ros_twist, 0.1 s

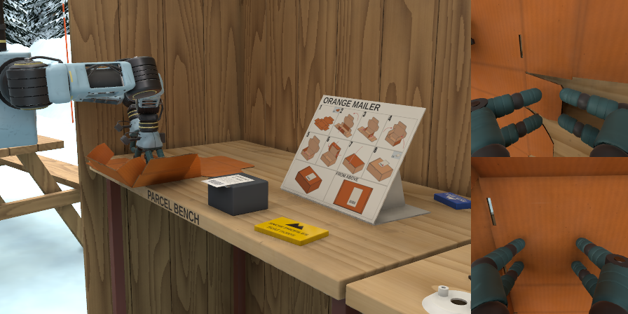R 487 33 877, 0 0 -100, 2 100 0, 67, tips 18 -40 131, 19 43 131, -19 40 131, -19 -46 131. L 585 258 883, 0 -42 -91, 0 91 -42, 19, tips 19 19 110, 19 -16 109, -19 -16 109, -19 18 110. Base. Camera -295 -1544 1289, 56 80 -20, 82 -58 0

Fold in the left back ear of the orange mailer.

right_twist: {linear: {x: 0.000, y: 0.000, z: 0.000}, angular: {x: 0.00, y: 0.00, z: 0.00}}
right_gripper: {position: 0.078}
right_thumb: {thumb_x: 0.000, thumb_y: 0.000, thumb_z: 0.000}
right_index: {index_x: 0.000, index_y: 0.000, index_z: 0.000}
right_middle: {middle_x: 0.000, middle_y: 0.000, middle_z: 0.000}
right_ring: {ring_x: 0.000, ring_y: 0.000, ring_z: 0.000}
left_twist: {linear: {x: 0.000, y: -0.062, z: 0.079}, angular: {x: -0.19, y: -0.16, z: -0.03}}
left_gripper: {position: 0.015}
left_thumb: {thumb_x: 0.000, thumb_y: 0.000, thumb_z: 0.000}
left_index: {index_x: 0.000, index_y: 0.000, index_z: 0.000}
left_middle: {middle_x: 0.000, middle_y: 0.000, middle_z: 0.000}
left_ring: {ring_x: 0.000, ring_y: -0.009, ring_z: -0.004}
cmd_vel: {linear: {x: 0.000, y: 0.000}, angular: {z: 0.00}}
